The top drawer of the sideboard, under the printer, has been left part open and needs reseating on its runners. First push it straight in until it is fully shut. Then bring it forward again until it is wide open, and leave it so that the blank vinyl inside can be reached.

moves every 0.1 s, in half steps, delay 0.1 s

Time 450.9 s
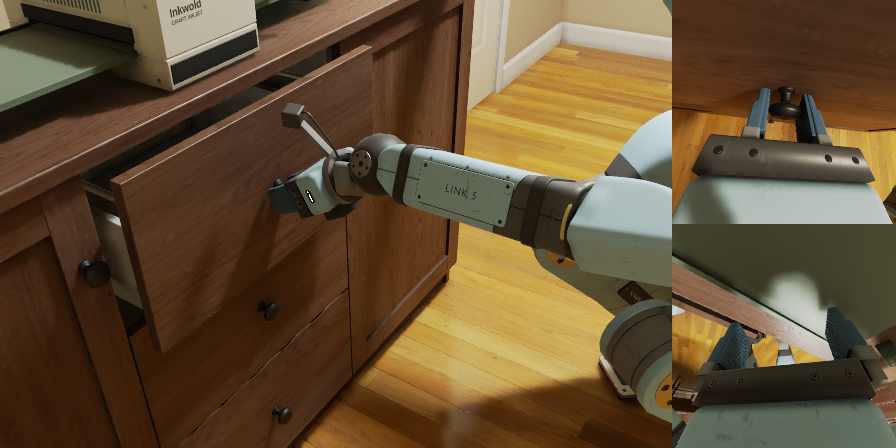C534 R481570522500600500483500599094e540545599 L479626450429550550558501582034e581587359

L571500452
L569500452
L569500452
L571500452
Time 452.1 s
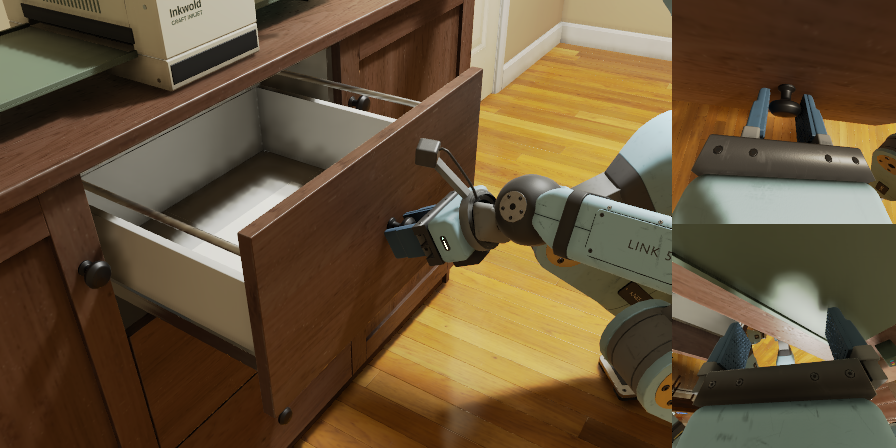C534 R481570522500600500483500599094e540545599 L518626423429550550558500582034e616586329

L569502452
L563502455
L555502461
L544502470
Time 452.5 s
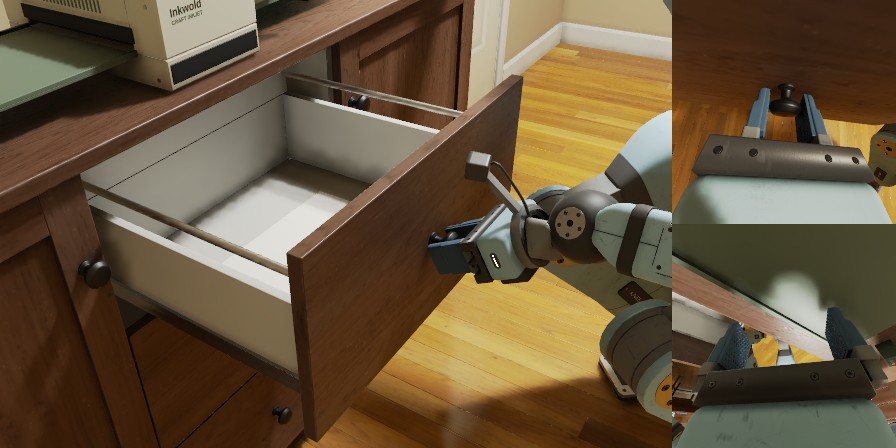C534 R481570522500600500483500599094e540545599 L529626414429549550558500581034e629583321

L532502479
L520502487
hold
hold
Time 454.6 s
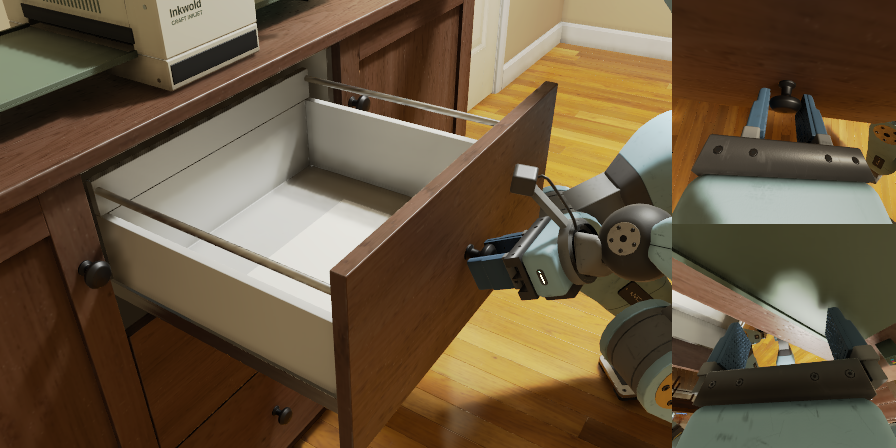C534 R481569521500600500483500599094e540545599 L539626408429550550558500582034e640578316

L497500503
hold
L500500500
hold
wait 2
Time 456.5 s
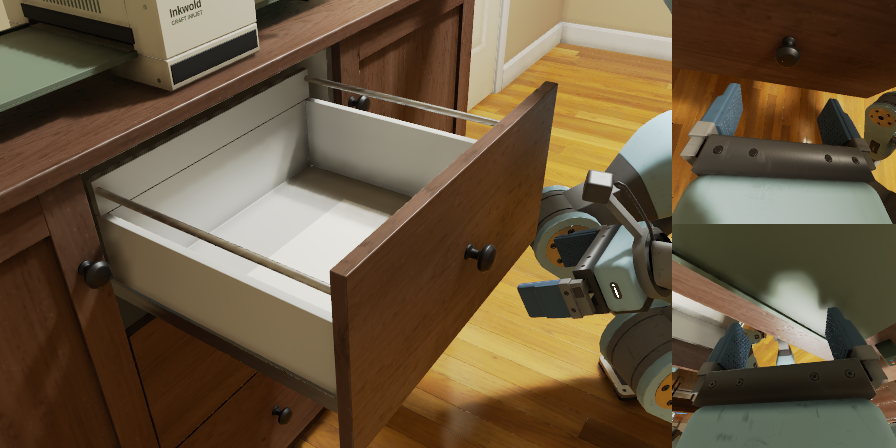C534 R481569522500600500483500599094e540545599 L554623397429550550558500582094e656565310

hold
hold
hold
hold
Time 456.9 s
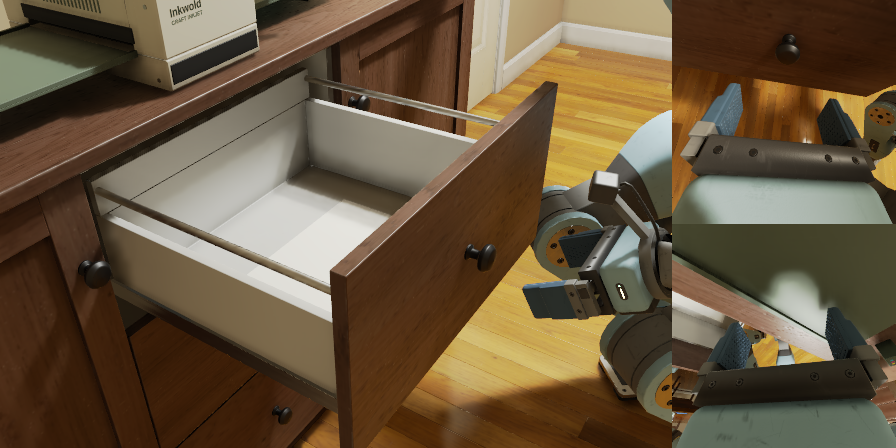C534 R481569522500600500483500599094e540545599 L555623397429550550558500582094e657565310

hold
hold
hold
hold
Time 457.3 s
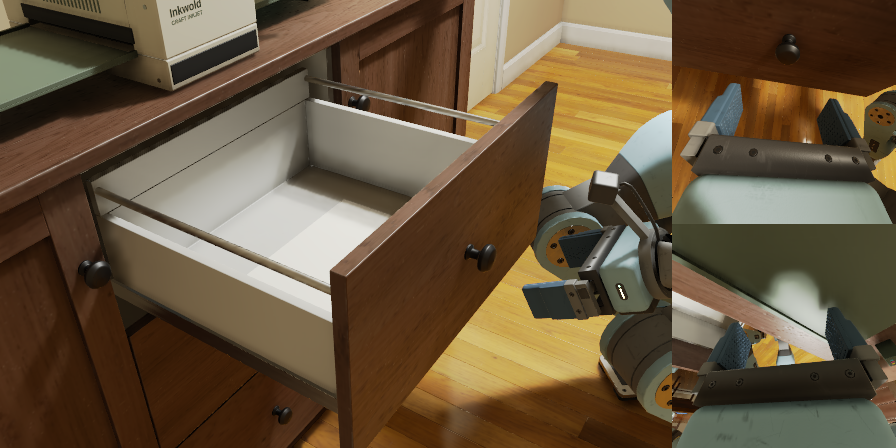C534 R481569522500600500483500599094e540545599 L555623397429550550558500582094e657565310

done
